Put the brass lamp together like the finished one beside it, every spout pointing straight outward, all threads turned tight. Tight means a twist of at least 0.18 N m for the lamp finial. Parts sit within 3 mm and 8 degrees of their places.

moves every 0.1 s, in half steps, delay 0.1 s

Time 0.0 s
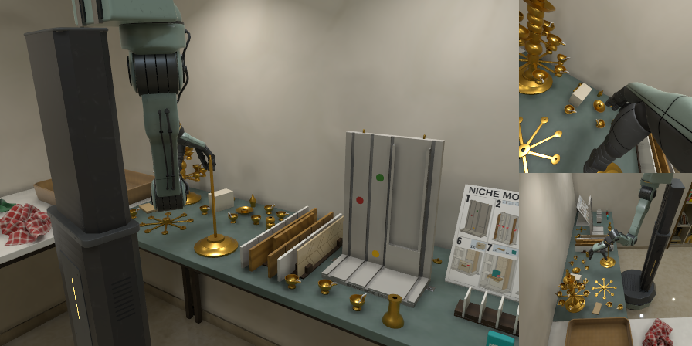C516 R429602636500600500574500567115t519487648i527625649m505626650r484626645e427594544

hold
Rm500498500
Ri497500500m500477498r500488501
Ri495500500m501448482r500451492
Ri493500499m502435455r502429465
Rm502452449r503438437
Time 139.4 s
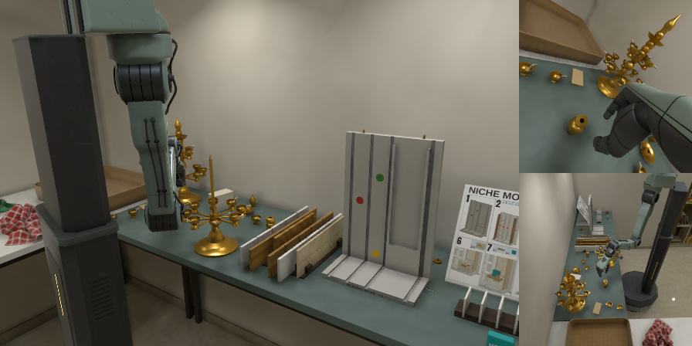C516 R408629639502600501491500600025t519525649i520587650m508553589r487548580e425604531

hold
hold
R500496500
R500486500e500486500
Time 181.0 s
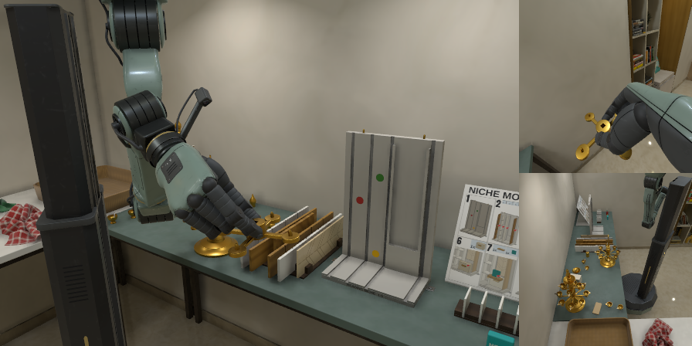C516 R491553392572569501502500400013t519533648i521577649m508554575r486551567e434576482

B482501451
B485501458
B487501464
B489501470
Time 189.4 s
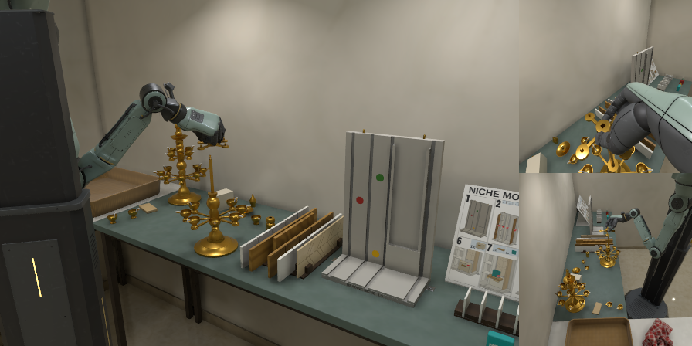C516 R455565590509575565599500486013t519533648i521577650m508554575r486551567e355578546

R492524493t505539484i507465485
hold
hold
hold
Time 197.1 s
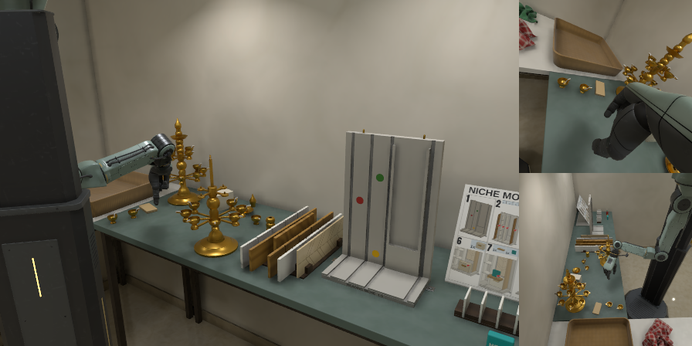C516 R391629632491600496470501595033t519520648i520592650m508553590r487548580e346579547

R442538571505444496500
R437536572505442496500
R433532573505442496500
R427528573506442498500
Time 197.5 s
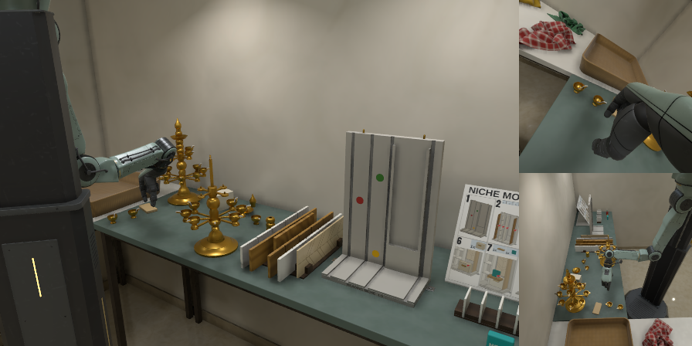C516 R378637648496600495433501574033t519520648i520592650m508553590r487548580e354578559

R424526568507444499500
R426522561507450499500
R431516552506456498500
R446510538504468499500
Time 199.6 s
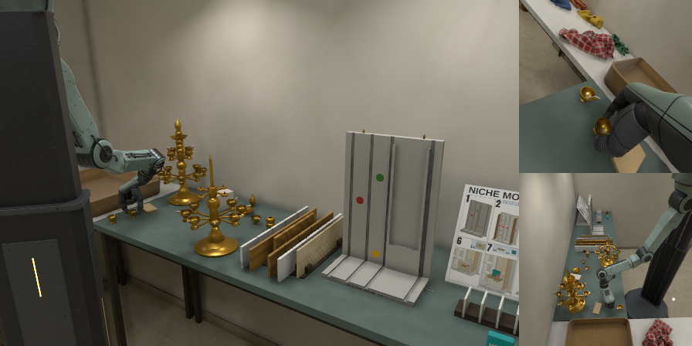C516 R356654664500600500404500529021t520528648i520585650m508553590r487548580e358571584

Rt500500499i500497499
Rt501504498i501494498m500500497r500500498
Rt501509497i501491497m500499496r500500496
hold
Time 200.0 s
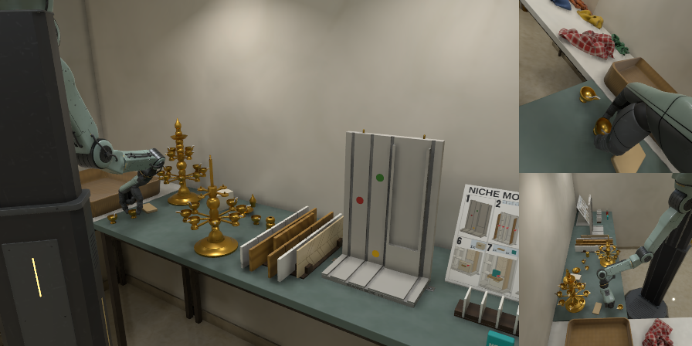C516 R355654664500600500404500529020t519528649i520582650m508553589r487548579e358571584

Rt501511498i501491498m500500496r500500496
R500496500m500500496r500500497
R500482500m500500496r500500497
R502466499m500500496r500501497
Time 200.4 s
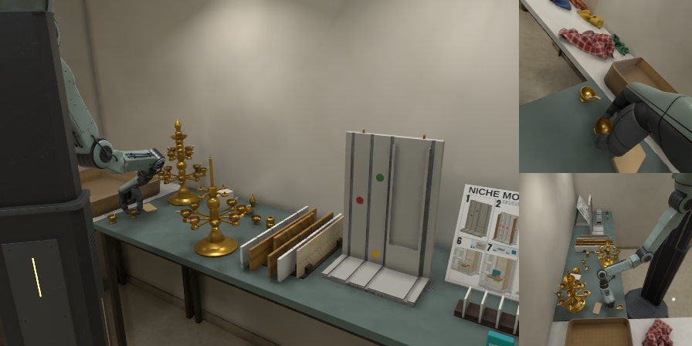C516 R355654664500600500404500529018t520530648i520582650m508552584r487549574e358571583

R512452496500508500500
R528444491498518501500m500500496r500501497
R551446478497534502500
R568450467497548502500m500501497r500501497
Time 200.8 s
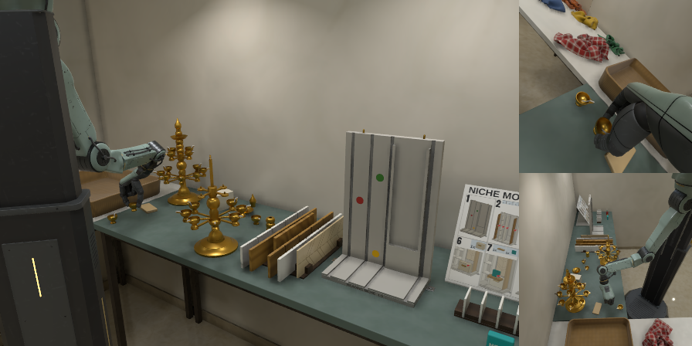C516 R358644663500600500406500535018t520530648i520582650m509552579r487550571e357572579

R573458453497556502500
R571464444496558501500
R566470438496558501500m500501499r500501499
R563472435498558501500
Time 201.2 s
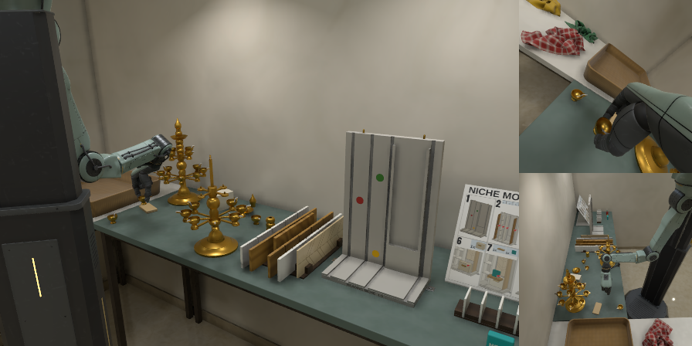C516 R373634653498600498428500569019t520530648i520582650m508553577r487550568e355577564

R561472432498558501500
R558472429497560500500
R556474425499560498500
R552474424499558498500
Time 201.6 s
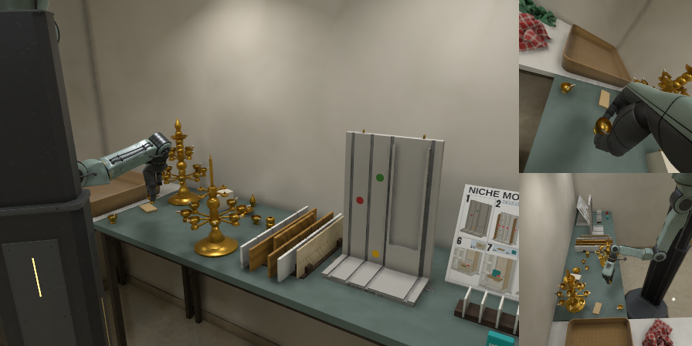C516 R387628638496600499465500594019t520530648i520582650m508554576r487551568e347579549

R551474422497558500500
R549474420497558500500
R549472420499558498500
R548472422499558498500
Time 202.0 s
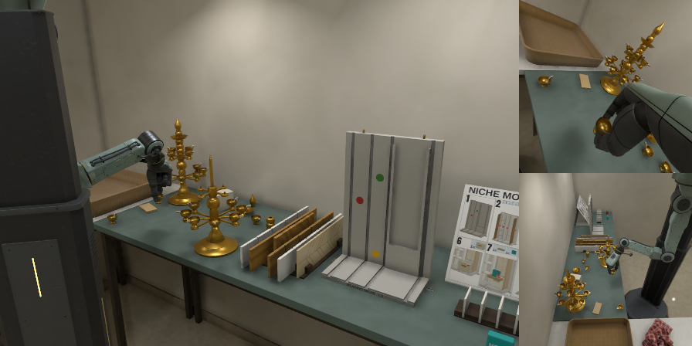C516 R397622621495600501508500600019t520530648i520582650m508554576r487551568e335579539

R548470422498560497500
R546470423496560498500
R547468424496558498500
R547466427496558498500
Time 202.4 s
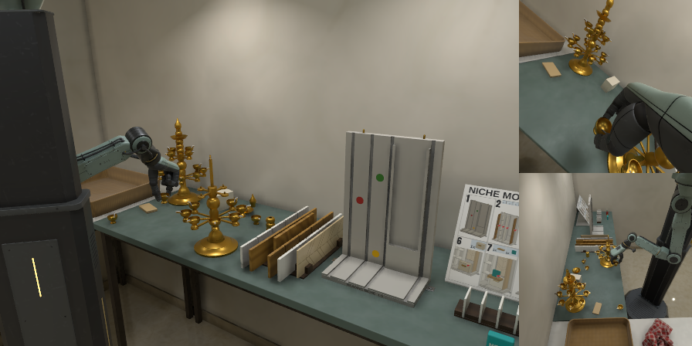C516 R407615604496600503551500586019t520530648i520582650m508554576r487551568e325577535

R548464432496560498500
R552462436496560498500
R553460441496558498500
R553460448496558498500
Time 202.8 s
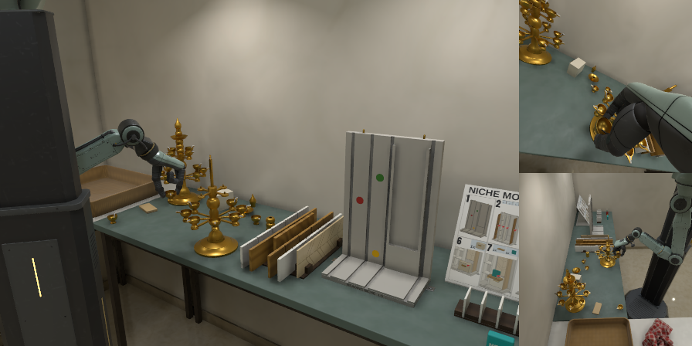C516 R418607589497600503583501556019t520530648i520582650m508554576r487551568e321576536

R557458455496558498500
R560458463494558499500
R564460475494558499500
R567462488494556499500
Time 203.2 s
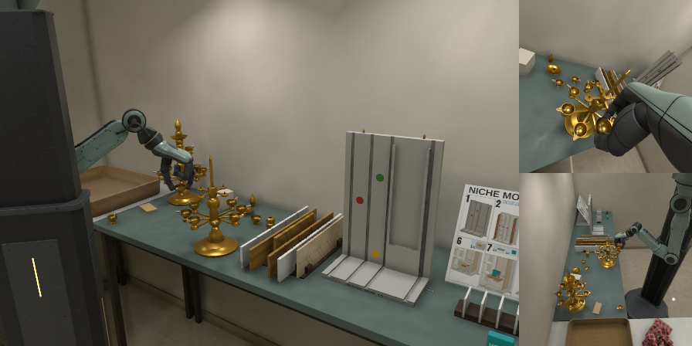C516 R431597578499600501600501510019t520530648i520582650m508554576r487551568e334579541

R563474499496550501500
R555490508497540500500
R537508512497524500500
R519520508497512500500
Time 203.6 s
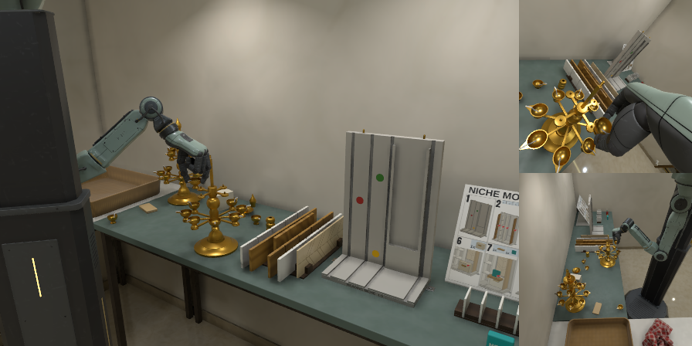C516 R443593577498600500597502478019t520530648i520582650m508554576r487551568e347579547

R507516502
hold
R500500500
hold
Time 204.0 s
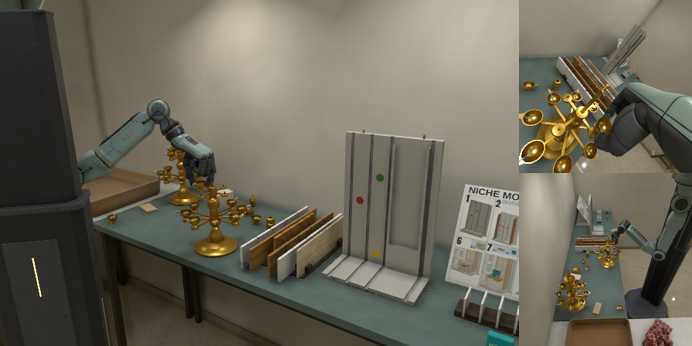C516 R445596578498600499596501472019t520530648i520582650m508554576r487551568e349579548

hold
R498504501
R498510501500498497500
R500512500
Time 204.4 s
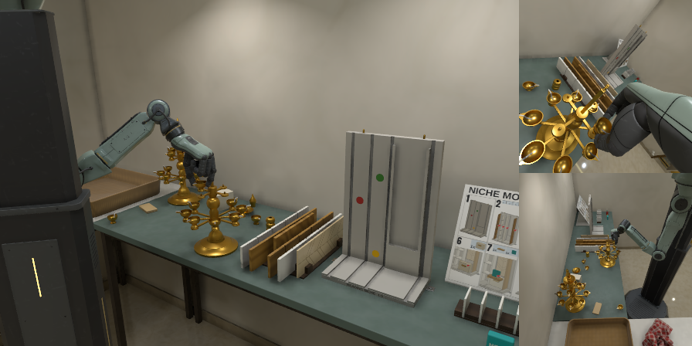C516 R446596578499600499596501473019t520530648i520582650m508554576r487551568e349579548

R500510500
R500510500
R500510500
R500510500
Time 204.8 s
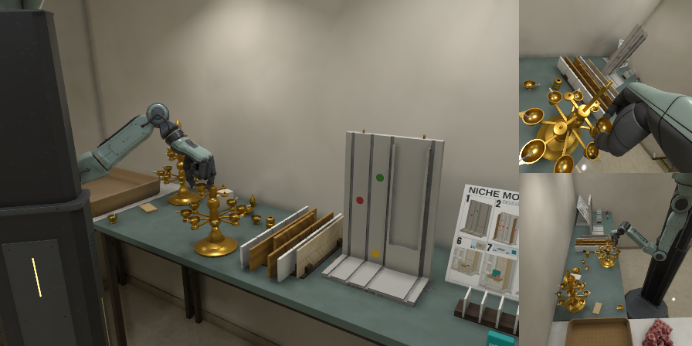C516 R446599578500600499596500473019t520530648i520582650m508554576r487551568e347579547

R500512500
hold
R498504501
R500502500
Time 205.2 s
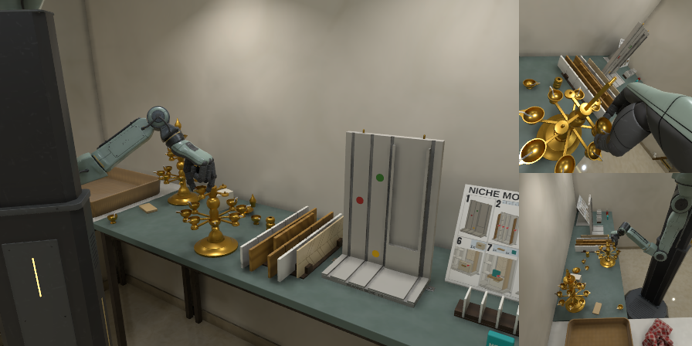C516 R446601578500600499596500473019t520530648i520582650m508554576r487551568e346579546

hold
hold
Rt501509498
R500500500t501504499i501496499
R500498500t500499500i500501500
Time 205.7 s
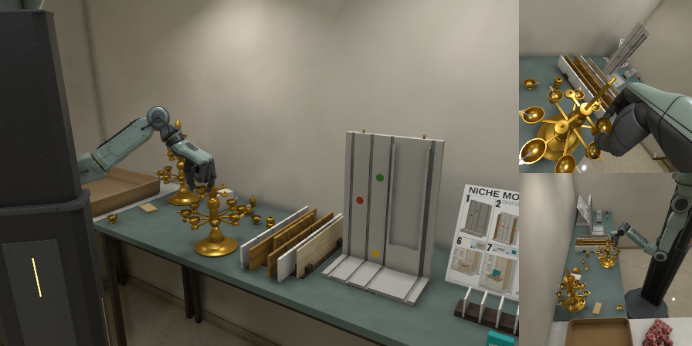C516 R446601578500600499596500473019t520530648i520582650m508554576r487551568e346579546

hold
hold
Rt500499500i500501500
Rt500498500i500502500
Rt500494500i500506500m500500501r500499501
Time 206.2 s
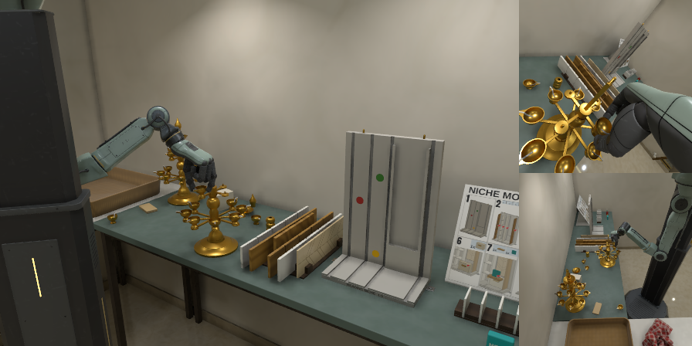C516 R446600578500600499596500473022t520528648i520584650m508554576r487551568e346579546

Rm500499506r500498506
Rm500499507r500497508
Rm500500507r500498508
R500498500i500501500m499500507r500499506
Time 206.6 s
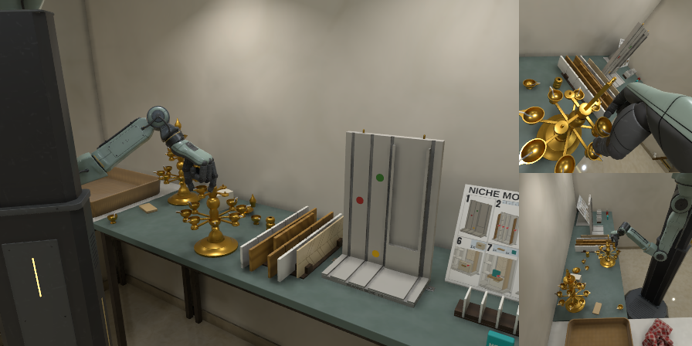C516 R446600578500600499596500473030t520522648i520590650m508553582r487549574e346579546

R498484497t500498500i500502500m499500506r500500504
R498464491m500499505
R502444486499500498500t500498500i500502500m500500502
R509428485496500495500m500500501r500500501
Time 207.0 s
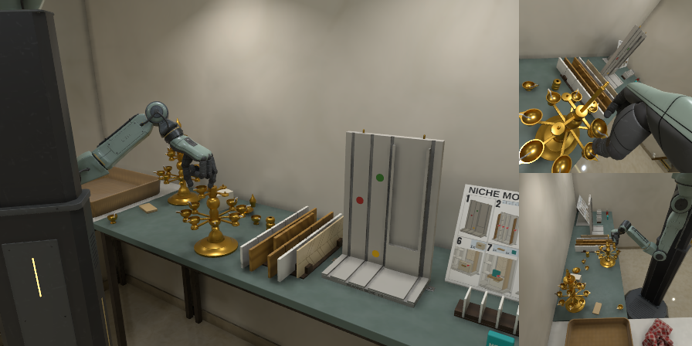C516 R445595577500600499596500473032t519521648i520592650m508552589r487548579e347579547

R534414488492502486500
R561410493488504479500
R583416508486504476500
R591432528486504473500
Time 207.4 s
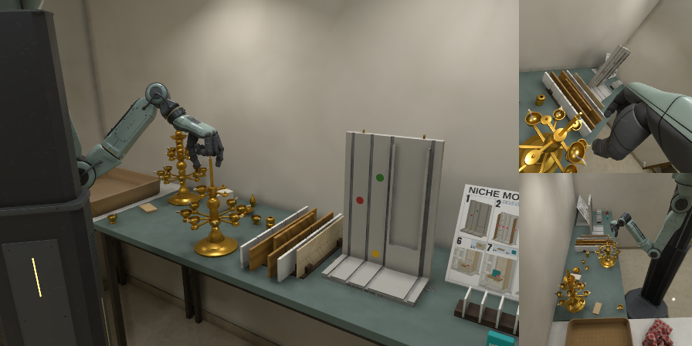C516 R455576574512599493595486472033t519520648i520592650m508553589r487548580e357578552

R589462555489500476500
R579492578492496481500
R560524595497492490500
R540552603499488498500
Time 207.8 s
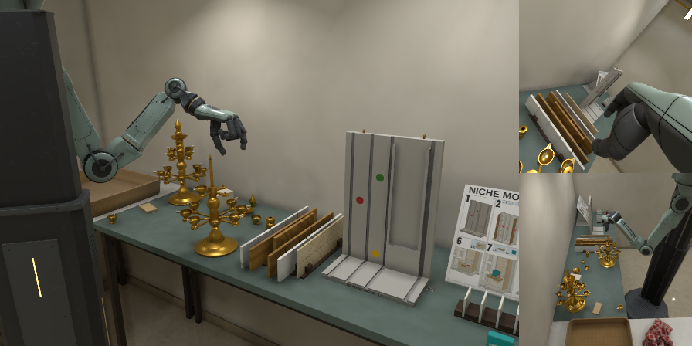C516 R475570587527595485592470474033t519520648i520592650m508553589r487548580e370574561

R523572604500486503500
R508582601501484507500
R495590593501482512500
R485596588500480513500
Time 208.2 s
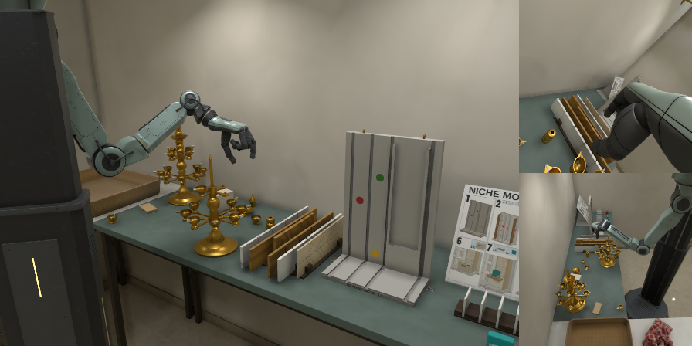C516 R480585609524596487595474484033t519520648i520592650m508553589r487548580e374572568

R476598583498480514500
R469600580498480517500
R465604576496478518500
R462606571491474517500
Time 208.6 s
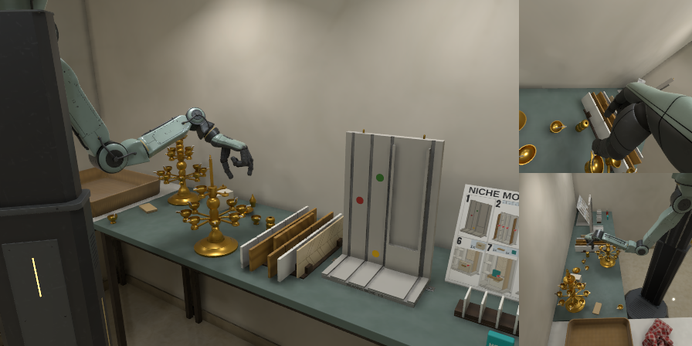C516 R474606627515598487599485499033t519520648i520592650m508553589r487548580e374571573

R459608568490472516500
R461608564488470514500
R471606551487472510500
R481596538489476506500
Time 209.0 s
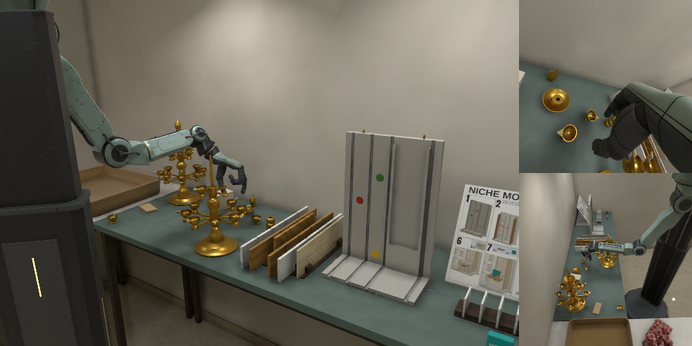C516 R467629642507598479598497521033t519520648i520592650m508553589r487548580e375568579

R489576521494484502500
R493552508
R496526501
hold
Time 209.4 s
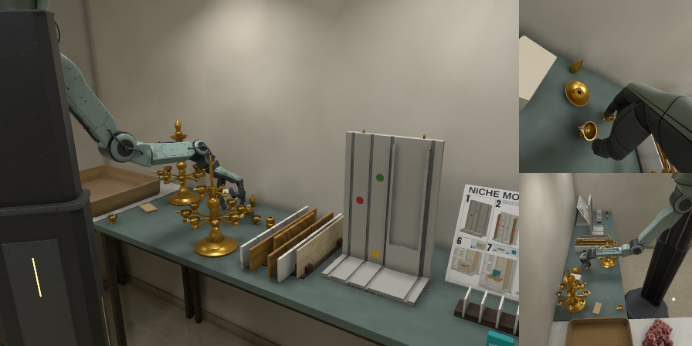C516 R465643646508597475595500530033t519520648i520592650m508553589r487548580e378565584

hold
R499502498
hold
hold
R499512498
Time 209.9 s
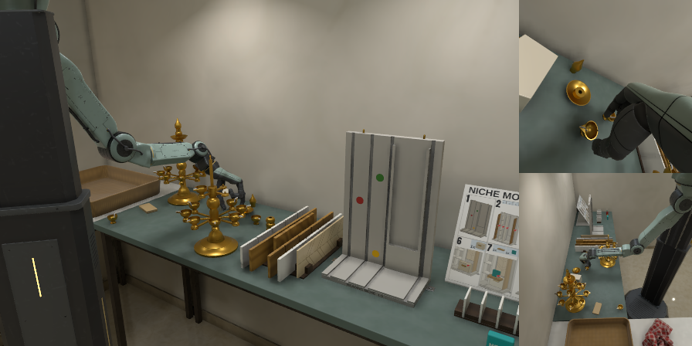C516 R465643646508597476595500530033t519520648i520592650m508553589r487548580e378565584

R497524500
R500532500
R501536502498498501500t500501500i500498500
R500534500t500503500i500497500
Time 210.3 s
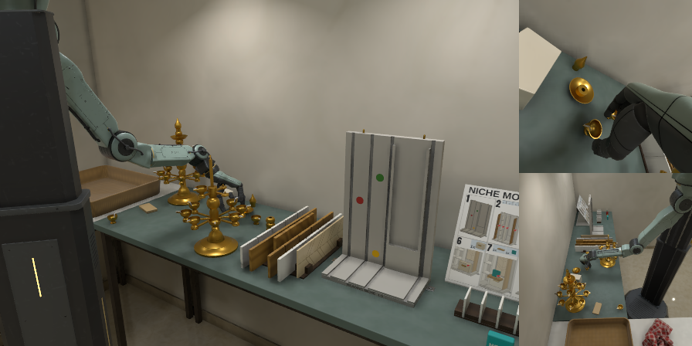C516 R465648645508597476595500530033t519520648i520592650m508553589r487548580e379564585

R500524500t500501500i500499500
R499514498t500504500i500496500
R498506501t500507500i500494500
Rt500510500i500490500
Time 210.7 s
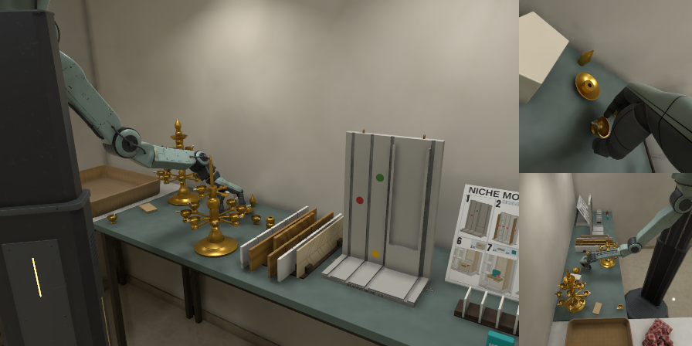C516 R465654645507597475595500531029t520523648i520589650m508553589r487548580e381562587

Rt500510500i501489500
Rt500509500i501488500
Rt500500499i500497499
Rt500504499i500495498m500500498r500500498
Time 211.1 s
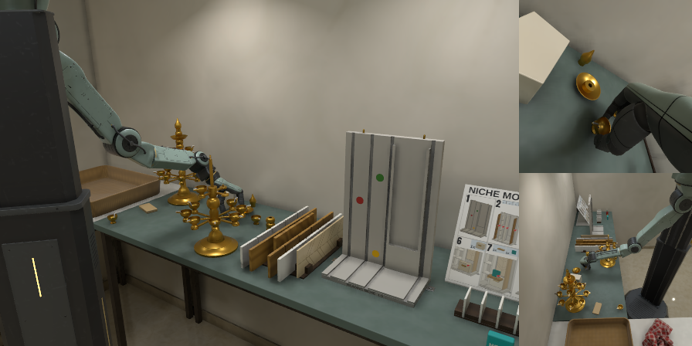C516 R465654646508597475595500531019t519529649i520582651m508553589r487548580e381562587

Rt501509498i501491497m500500496r500500496
Rt501510498
Rt501512498i501490498m500500496r500500496
R500496500m500500496r500500497
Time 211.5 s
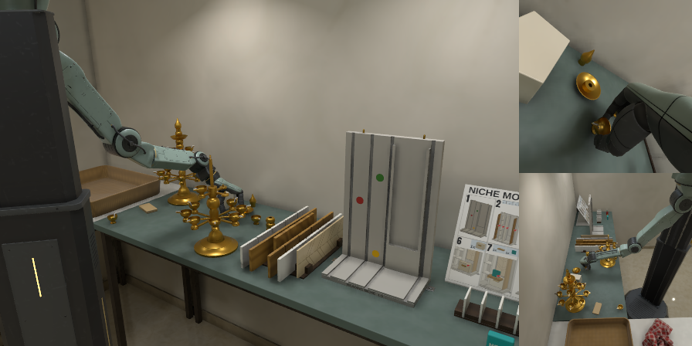C516 R465654645508597475595500531019t519529649i520581650m508553586r487548576e381562587

R500482500t501511498m500500496r500500497
R500466500m500500496r500501497
R496446498499498498500
R491430495499494498500t501510498m500500496r500501497
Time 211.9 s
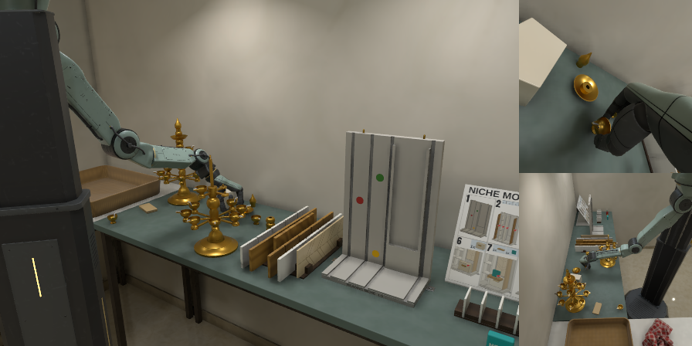C516 R465650646508597475595500531019t519530649i520582650m508553581r487548573e380563586

R485424491498490501500
R480426485498488501500m500501497r500501497
R477426477500488500500
R474424470501490502500
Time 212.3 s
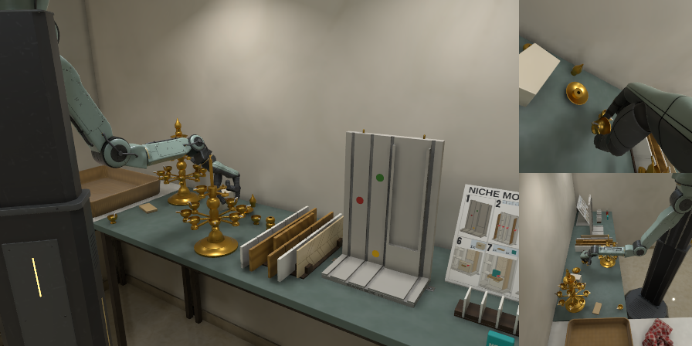C516 R461632643510596476593500538019t519529649i520582650m508553577r487550569e371570576

R473420463501492504500m500500499r500502499
R473418453501492504500
R471418441502492503500
R469418428502494503500
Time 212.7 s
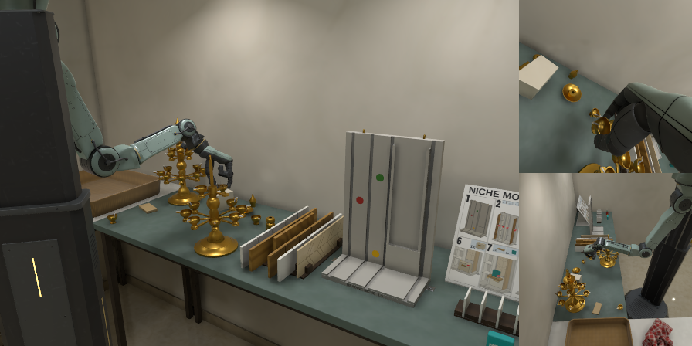C516 R456617636510597478590500544019t519529649i520582650m508554576r487552568e367574569

R468422414500494503500
R466432405498494501500
R466448399497494502500
R470466404494496502500
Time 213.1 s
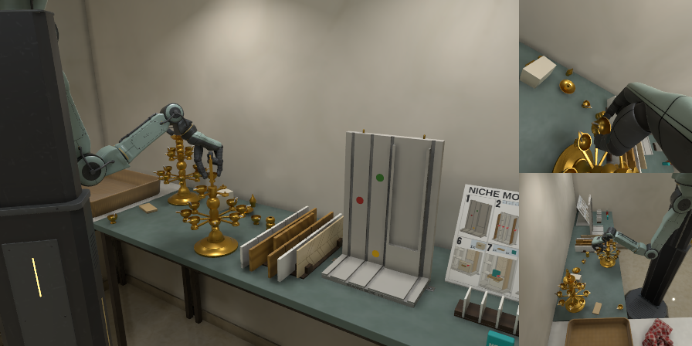C516 R449600618511597480587500548019t519529649i520582650m508554576r487552568e359577558

R477482419494496499500
R484496441494496499500
R492504463494498499500
R496504482
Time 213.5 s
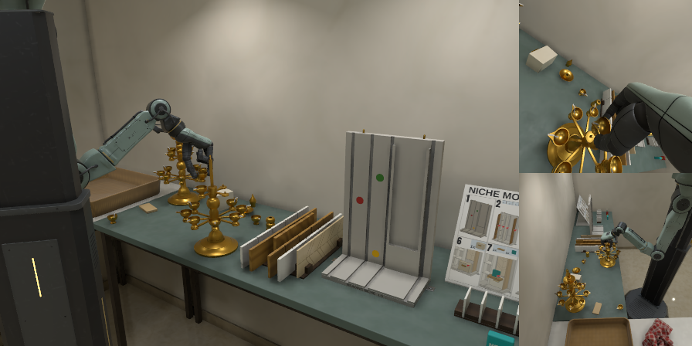C516 R443595600512597479586501552019t519529649i520582650m508554576r487552568e351579550

hold
hold
hold
R500502500
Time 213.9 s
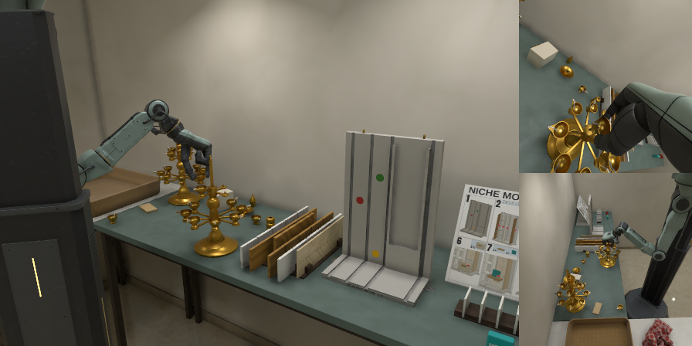C516 R442595598512597477585502552019t519529649i520582650m508554576r487552568e349579549

R499506498500498500500
R499510498
R500510500500498500500
R500510500
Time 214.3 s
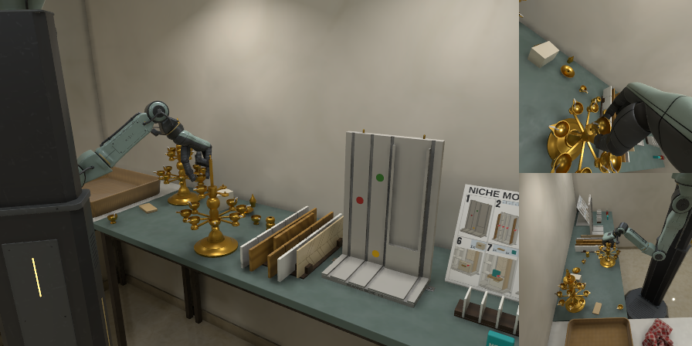C516 R442597598512597477585502553019t519529649i520582650m508554576r487552568e349579548

R500510500
R500510500
R500508500
R499508498
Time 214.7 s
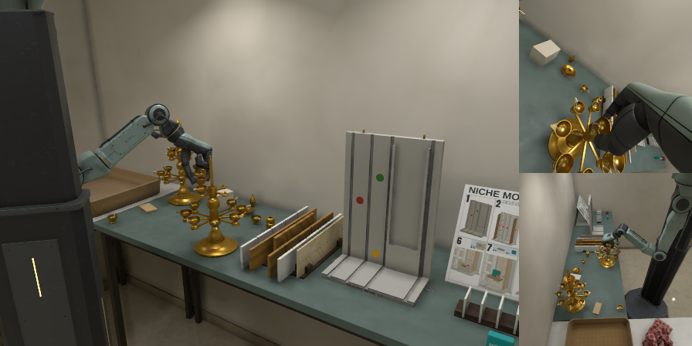C516 R442599598512597477585502553019t519529649i520582650m508554576r487552568e348579548

R499510498
R500506500
hold
R500502500
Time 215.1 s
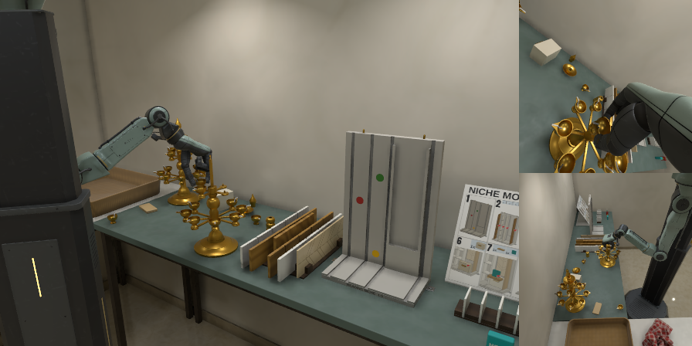C516 R442601598513597477585502553019t520529649i520582650m508554576r487552568e347579547

hold
hold
R500502500500502500500
R501502502t500508498i501492498
